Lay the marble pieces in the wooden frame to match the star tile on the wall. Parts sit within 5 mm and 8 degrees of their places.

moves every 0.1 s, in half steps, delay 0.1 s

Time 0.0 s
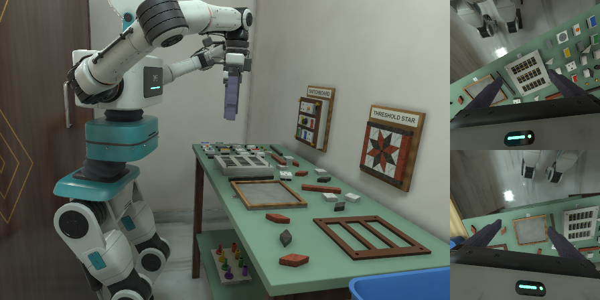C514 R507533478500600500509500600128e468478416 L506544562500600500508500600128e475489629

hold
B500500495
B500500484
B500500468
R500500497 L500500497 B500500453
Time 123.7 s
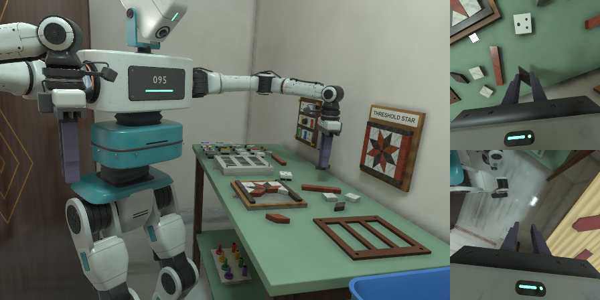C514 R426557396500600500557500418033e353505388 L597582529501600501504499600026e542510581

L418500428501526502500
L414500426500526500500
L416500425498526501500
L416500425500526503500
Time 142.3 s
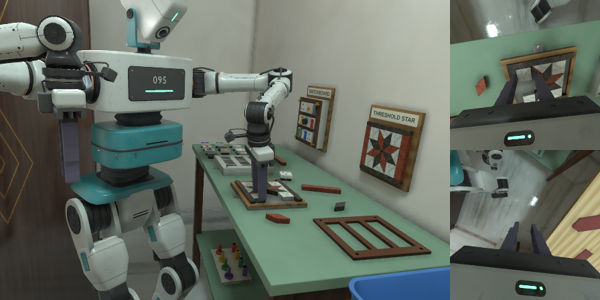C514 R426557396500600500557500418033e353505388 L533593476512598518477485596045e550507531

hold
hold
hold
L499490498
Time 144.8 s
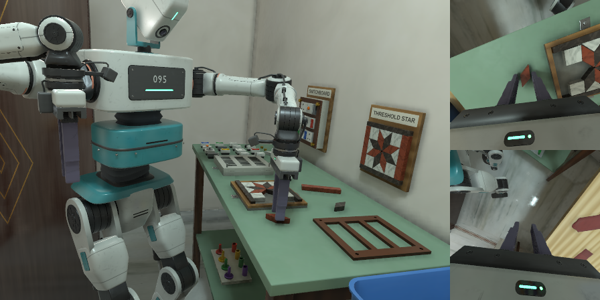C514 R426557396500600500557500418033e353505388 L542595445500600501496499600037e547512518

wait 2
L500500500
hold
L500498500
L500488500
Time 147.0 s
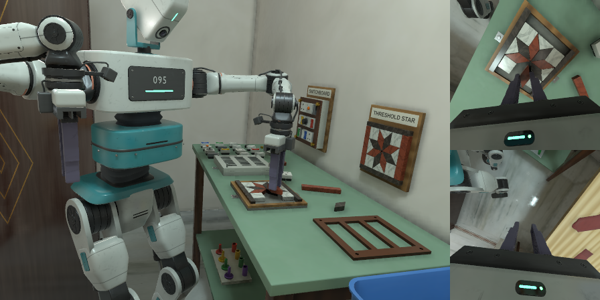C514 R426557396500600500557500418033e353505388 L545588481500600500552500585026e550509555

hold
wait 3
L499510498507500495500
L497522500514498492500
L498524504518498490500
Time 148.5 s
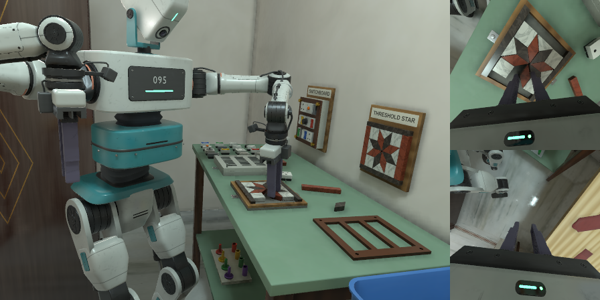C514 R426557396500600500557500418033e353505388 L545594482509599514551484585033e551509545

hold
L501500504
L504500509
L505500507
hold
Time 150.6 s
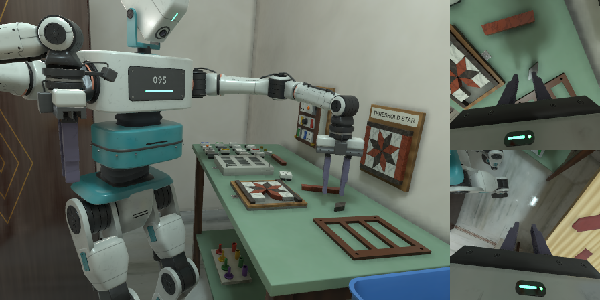C514 R426557396500600500557500418033e353505388 L590588473501600500596499472037e551512537

L518512495500516500500
hold
hold
hold
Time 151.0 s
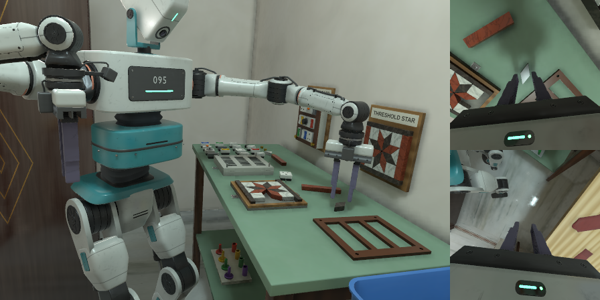C514 R426557396500600500557500418033e353505388 L595591471500600500591500458037e550515531

hold
hold
L502514499e499500496
L502528499e498506494
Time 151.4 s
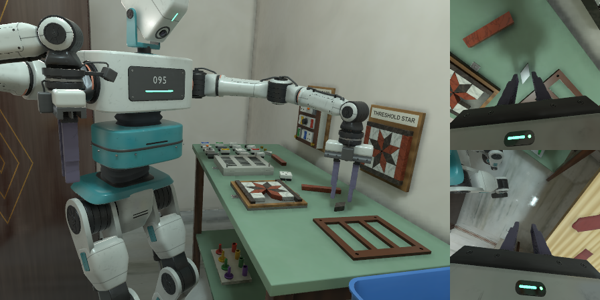C514 R426557396500600500557500418033e353505388 L595591471500600500591499458037e550514531

L500526500
L500516500500500500463
L500506500
hold
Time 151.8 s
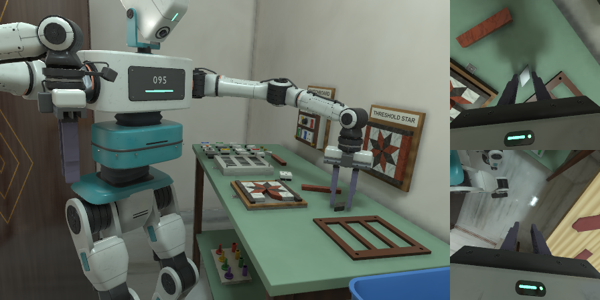C514 R426557396500600500557500418033e353505388 L595596471500600500591500458037e550516530

hold
hold
hold
hold
L500490500
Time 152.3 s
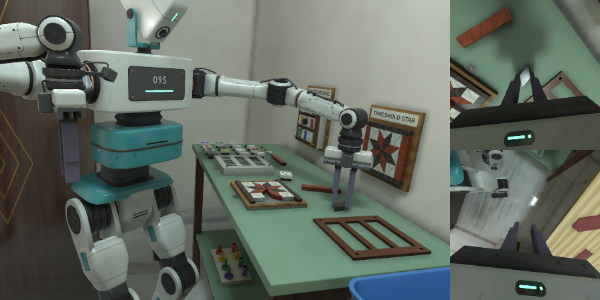C514 R426557396500600500557500418033e353505388 L595596471500600500591499458026e550516530

L500476500
L500462500
L497452500500498500500
L483450500500492500500
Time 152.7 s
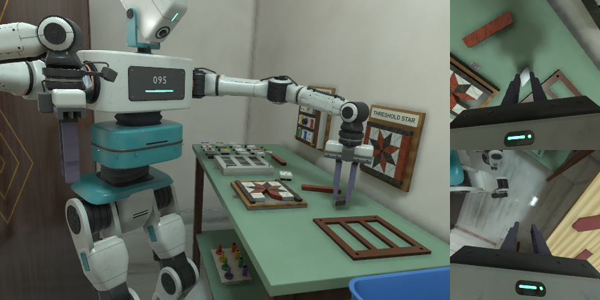C514 R426557396500600500557500418033e353505388 L595590471501600500591499458026e550514531

L467454501500486500500
L444470500501476502500
L426488498501466502500e503482532
L411498499501460502500e501482536
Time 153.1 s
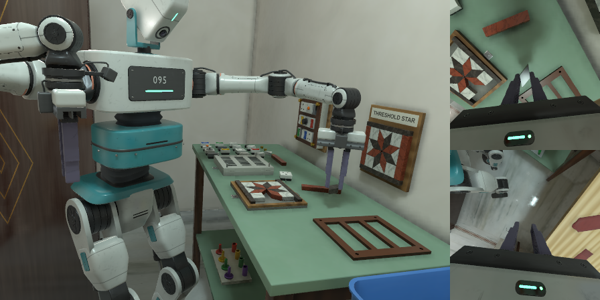C514 R426557396500600500557500418033e353505388 L586582471501600500596499472026e551509537

L401498498498458501500
L397500499500456503500
L397502496500454503500
L403512497500456503500
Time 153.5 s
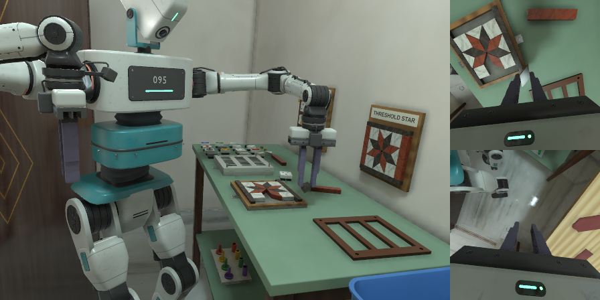C514 R426557396500600500557500418033e353505388 L564582471501600500600499505026e551506544

L408522498501460502500
L426528498501466502500e500504490
L444528497500474503500e500504490
L464520498500484503500
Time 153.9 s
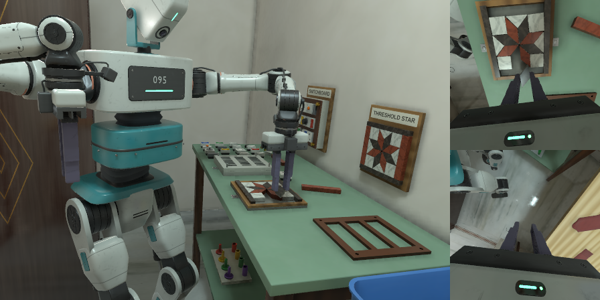C514 R426557396500600500557500418033e353505388 L546586470501600501595499532026e551507544

L480510499500492500500
L493504500500496500500
hold
L500500500
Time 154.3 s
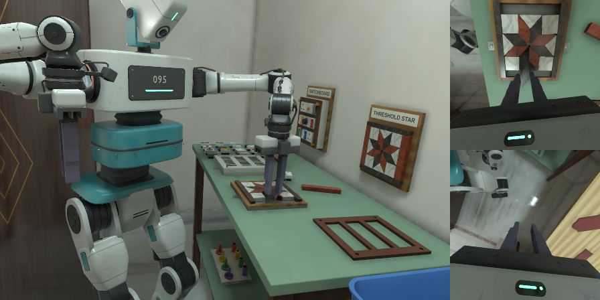C514 R426557396500600500557500418033e353505388 L542589470501600500592499538026e551508543

hold
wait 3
L500510500
L500520500
L497516510500502500500
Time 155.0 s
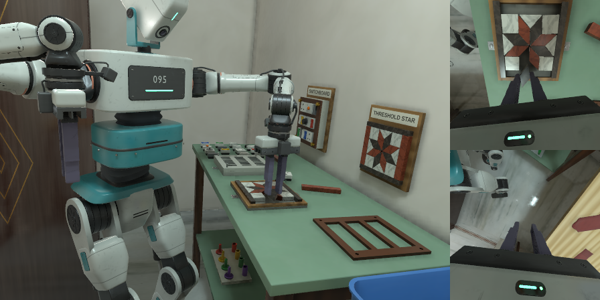C514 R426557396500600500557500418033e353505388 L542589470500600500592499538026e551508543

L495504521500506500500
L492498527500516500500
L489500530500524500500
L490506531500520500500
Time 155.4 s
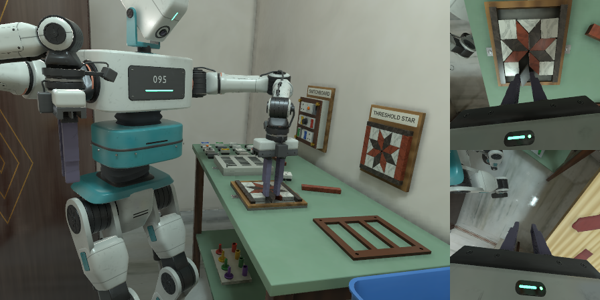C514 R426557396500600500557500418033e353505388 L541591474501600500595499532026e551509547

L490508531500510500500
L493508525
L498506514501500502510
L499502506501500502507
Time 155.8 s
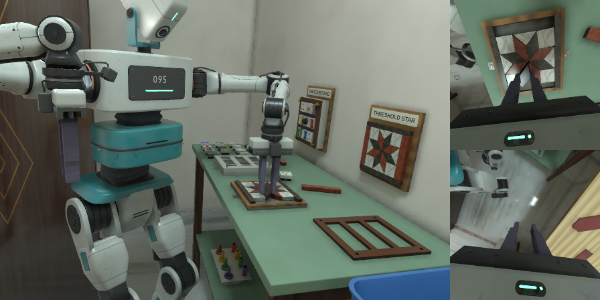C514 R426557396500600500557500418033e353505388 L539593480501600500597499523026e551510553

L500500500500500500500
hold
hold
hold
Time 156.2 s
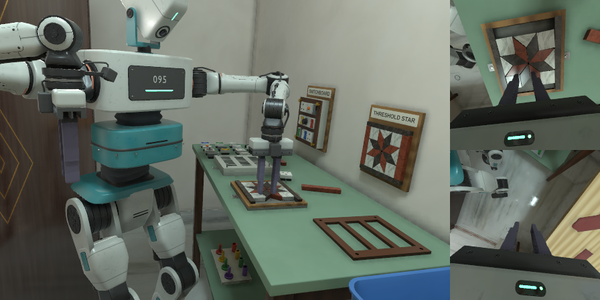C514 R426557396500600500557500418033e353505388 L539593481500600500597500523033e551510553

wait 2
L500492500
L501482504
L504468519
L510460539e491478543
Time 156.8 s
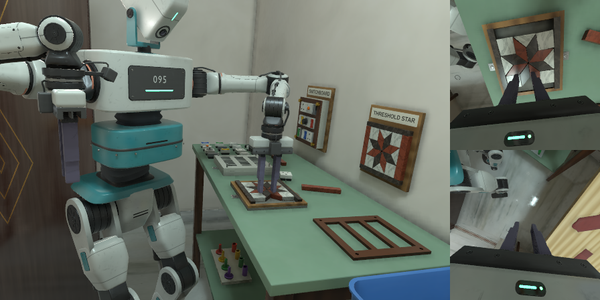C514 R426557396500600500557500418033e353505388 L539591481500600500597500523033e551509554

L517470566
L523486589
L527496605
L530500616502502499500
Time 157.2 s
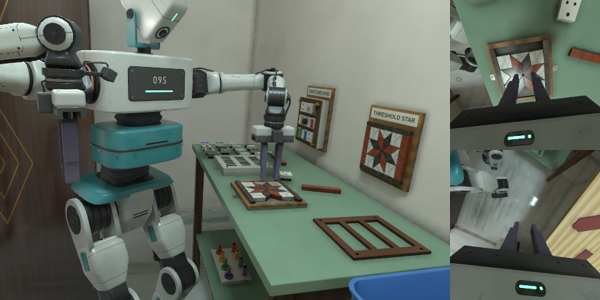C514 R426557396500600500557500418033e353505388 L542585495500600500597500523033e547508570

L532500619
L532498619
L530496620
L532494622
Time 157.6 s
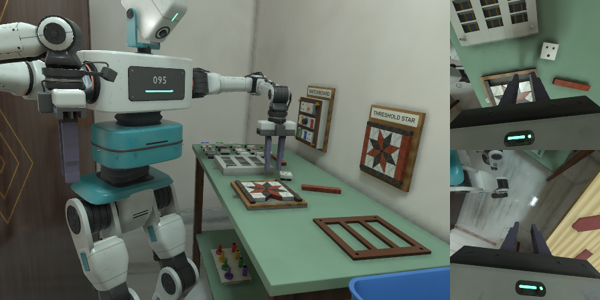C514 R426557396500600500557500418033e353505388 L549585521501600499598499522033e533512595

L532496622
L532500619e422526552
L532500619503502500500
L532500619
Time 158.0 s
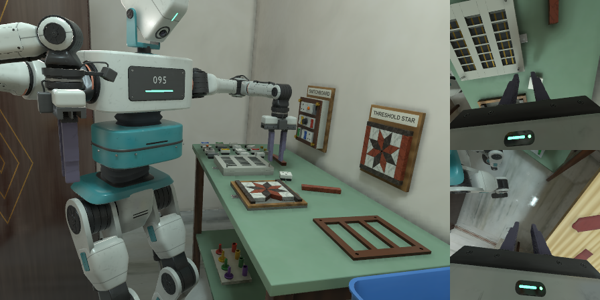C514 R426557396500600500557500418033e353505388 L556584548501600499598500522033e514518611

L530502620
L529500619e452512519
L531500615e465510512
L530500606e474508508
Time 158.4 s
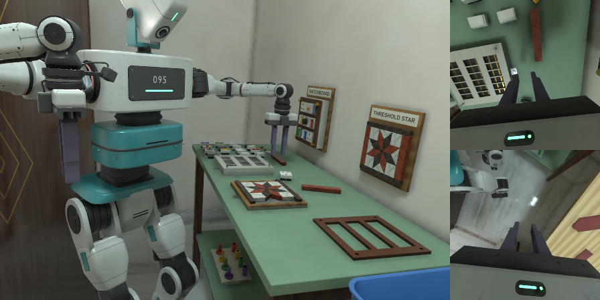C514 R426557396500600500557500418033e353505388 L562584575500600500598500521033e500521617

L524500586
L517504563
L511528541
L508548521
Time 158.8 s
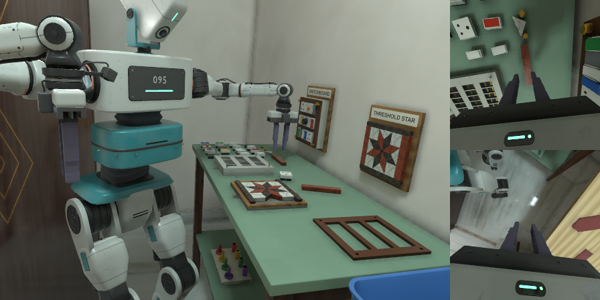C514 R426557396500600500557500418033e353505388 L568584594500600500598500521033e496522618

L504536509
hold
hold
hold
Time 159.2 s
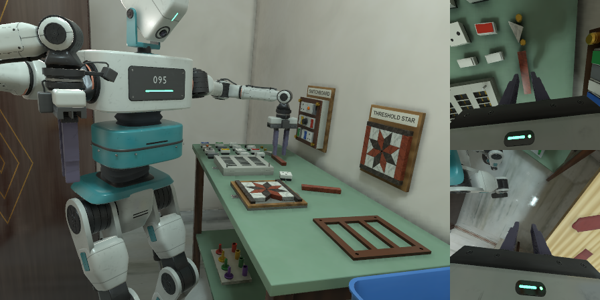C514 R426557396500600500557500418033e353505388 L569591597500600500598500521033e496521618

hold
L500514500
L500528500
L500524500e502506499
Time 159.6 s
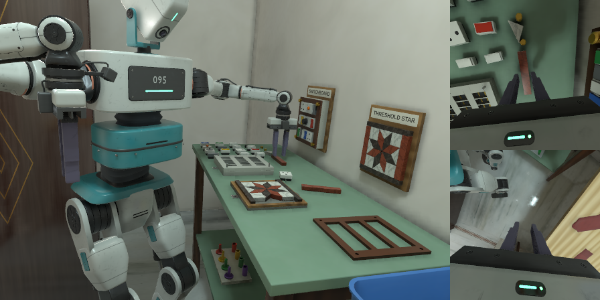C514 R426557396500600500557500418033e353505388 L568593597500600500598500521033e496521618

L500514500500502500467e497510500
L500506500e500502500
hold
hold
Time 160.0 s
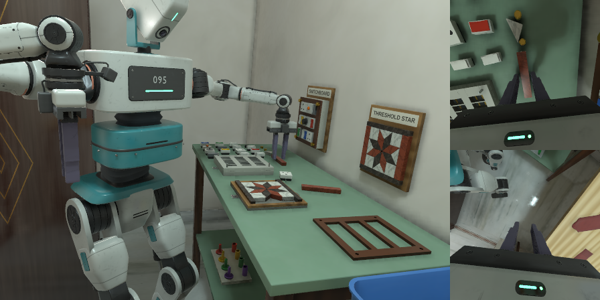C514 R426557396500600500557500418033e353505388 L568596597500600500598500520025e496522618

hold
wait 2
L500488500
L500476500
L499464498
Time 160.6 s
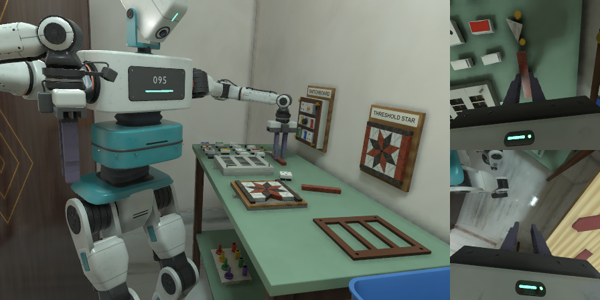C514 R426557396500600500557500418033e353505388 L569595597500600500598500520022e496522618

L499452496
L493444483500508500500e502504499
L486444463500520500500e500502500
L475464437500532500500e500500500
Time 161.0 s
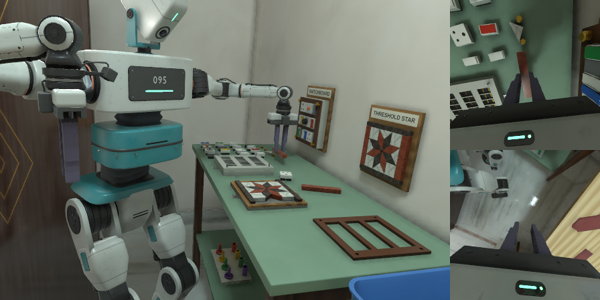C514 R426557396500600500557500418033e353505388 L568585595500600500598500518022e496522618

L466488414500544500500
L462498397498552501500
L456500389498558501500
L454500386498560501500e535496488
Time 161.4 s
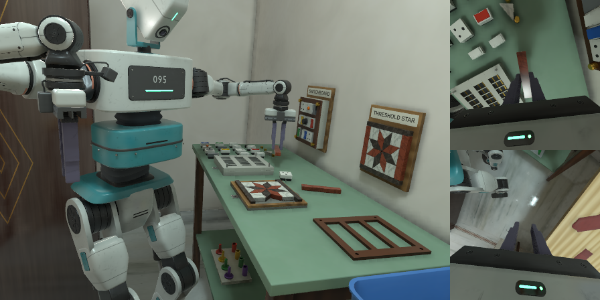C514 R426557396500600500557500418033e353505388 L561580578501600500599499486022e498521618

L455500383498560501500e549496480
L456500382498558501500e560486475
L455500383498558501500e569482466
L456500384498560501500e580482451
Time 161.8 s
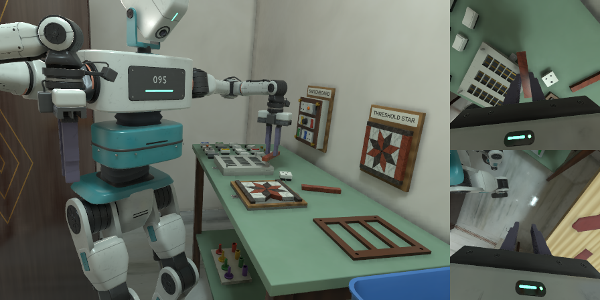C514 R426557396500600500557500418033e353505388 L551581552501600500582499443022e508519613

L456498384498560501500
L456500389498556501500
L461500395498552501500
L468498415498544501500
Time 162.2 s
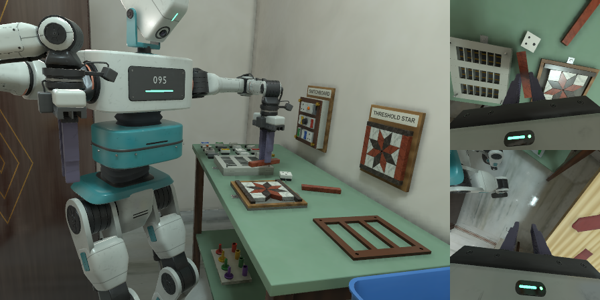C514 R426557396500600500557500418033e353505388 L541581527500600500549500413022e527514600

L474504435498532501500
L486530459497520500500
L494552477497510500500
L497538492500504500500
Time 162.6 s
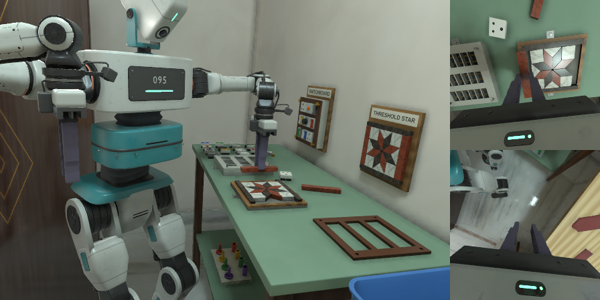C514 R426557396500600500557500418033e353505388 L535584512500600500525500403022e538511587

hold
L500500500
hold
hold
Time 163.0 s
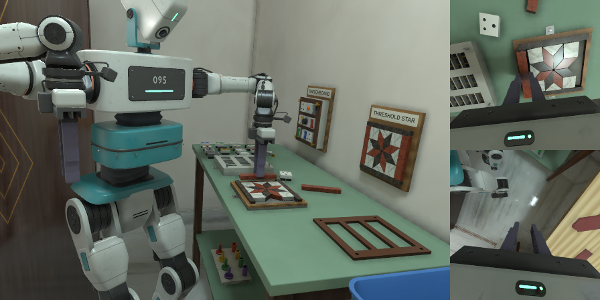C514 R426557396500600500557500418033e353505388 L535589511500600500523500403022e539512585

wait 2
L503502500
L503506500e498494501
L501512502
L502514499
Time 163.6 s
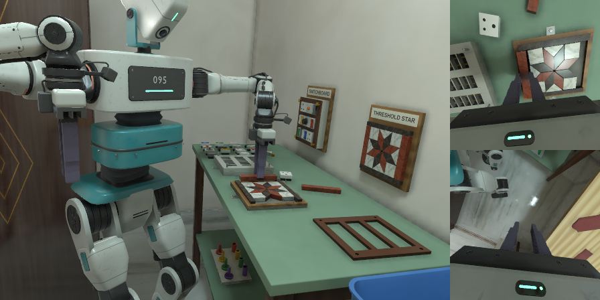C514 R426557396500600500557500418033e353505388 L535590511500600500523500403022e539512585

L501510494
L500502490
L500500493
L500502497
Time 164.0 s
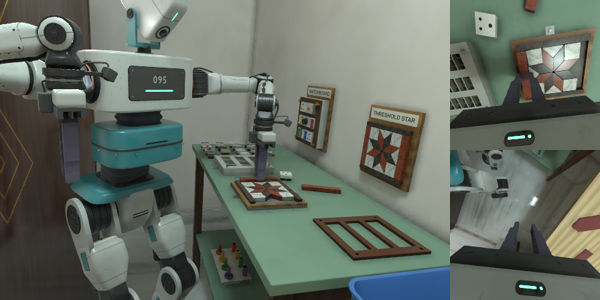C514 R426557396500600500557500418033e353505388 L536592510500600500523500403022e540512584

L502506499
L500508500
hold
hold
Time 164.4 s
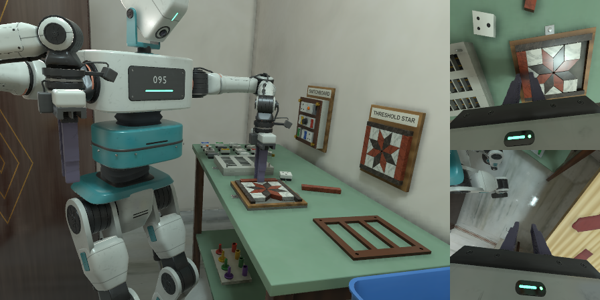C514 R426557396500600500557500418033e353505388 L536593509500600500523500403022e541512583

hold
L500500500500500500510
L500500500500500500507
hold
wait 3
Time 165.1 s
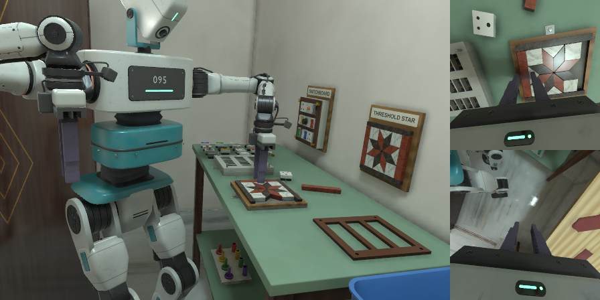C514 R426557396500600500557500418033e353505388 L536593509500600500523500403032e541512583

L500496500
L500488500
L502476510500494500507
L508462529500486500500
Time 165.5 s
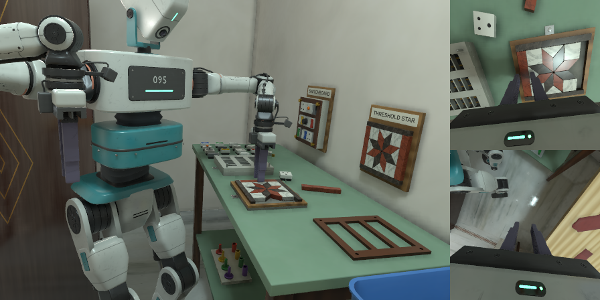C514 R426557396500600500557500418033e353505388 L536592509500600500523500403029e541512584

L512464552500476500500
L518480578500466500500
L523490596500456500500
L526492611500448500500
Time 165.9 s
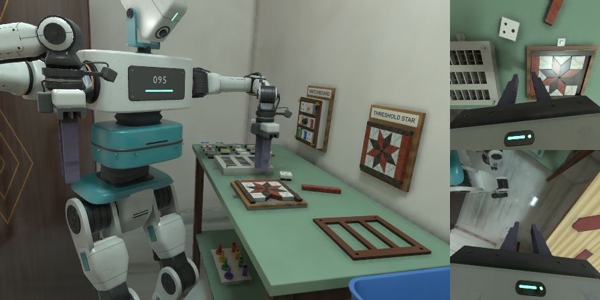C514 R426557396500600500557500418033e353505388 L538585521500600500540499408036e532513596

L529494619500444500500e394526579
L529498621500444500500e398530559
L528500620503446500500e407526545
L528500620503446500500
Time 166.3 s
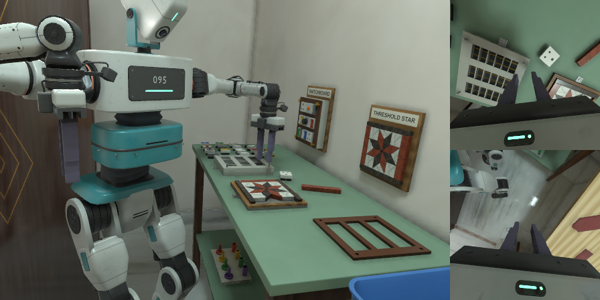C514 R426557396500600500557500418033e353505388 L544584546500600499574499433036e508518613

L529500619502444499500
L529500621502444499500e435512516
L530500620503444500500e454510510
L529502619503446500500e466504507
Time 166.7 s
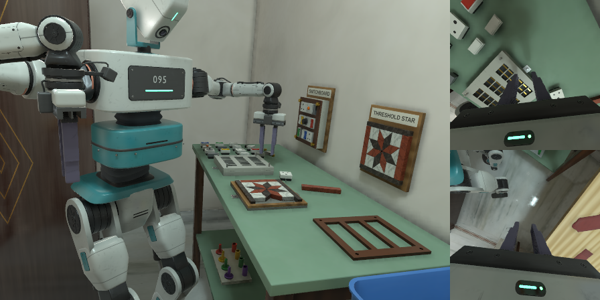C514 R426557396500600500557500418033e353505388 L551584573501600499595499470036e491522619

L529500619502446499500e473504504
L529500619502444499500e482500503
L528500617502446499500e496500501
L529500611502448499500e509500499
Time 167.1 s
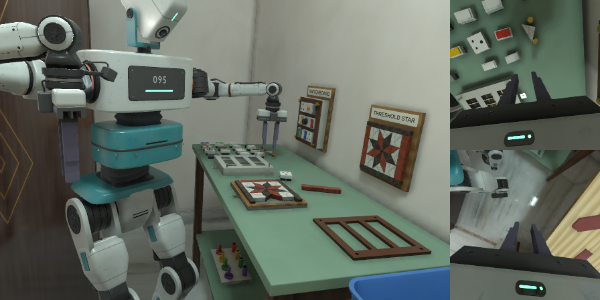C514 R426557396500600500557500418033e353505388 L557584600500600499599500512036e484523621

L526512597503456500500
L521536576503466500500
L515542553503476498500
L512524531503486498500
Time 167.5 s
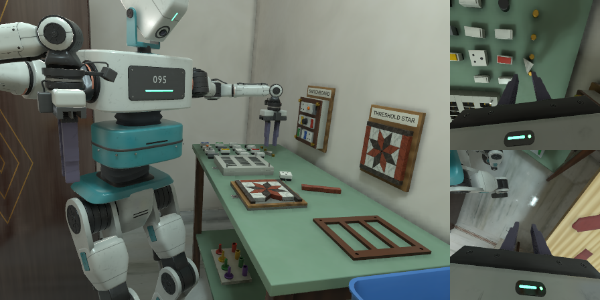C514 R426557396500600500557500418033e353505388 L561588621499600499589501545036e487523620

L506508513502494499500
hold
L503502500
hold
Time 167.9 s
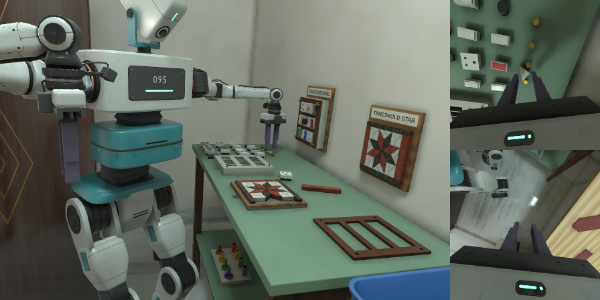C514 R426557396500600500557500418033e353505388 L563591626500600500586500551036e488523620

hold
hold
L500512500
L500526500
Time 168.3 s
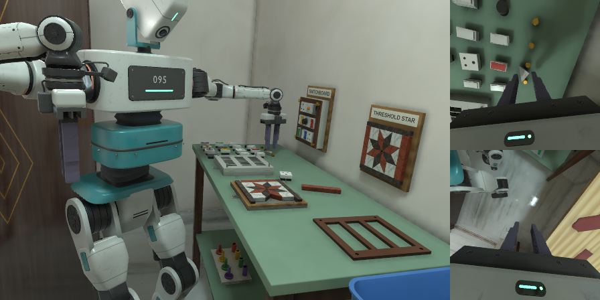C514 R426557396500600500557500418033e353505388 L563591626500600500586499551036e488523620

L500524500
L503514500500500500464
L500506500
hold
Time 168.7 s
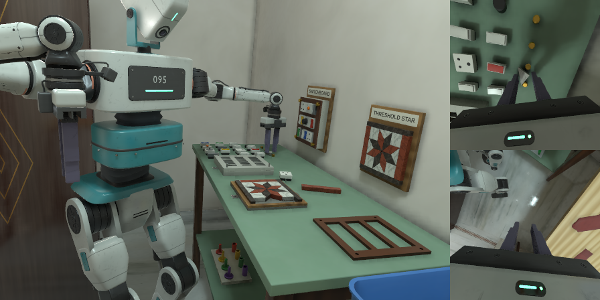C514 R426557396500600500557500418033e353505388 L563596626500600500586500551036e488524620

L500500500
hold
hold
L500498500
L500488500
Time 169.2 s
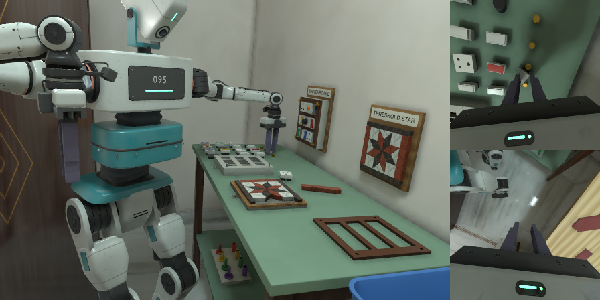C514 R426557396500600500557500418033e353505388 L563596626500600500586500551026e488524620

L500476500
L500464500e500500500
L499454496
L496452481500496500500
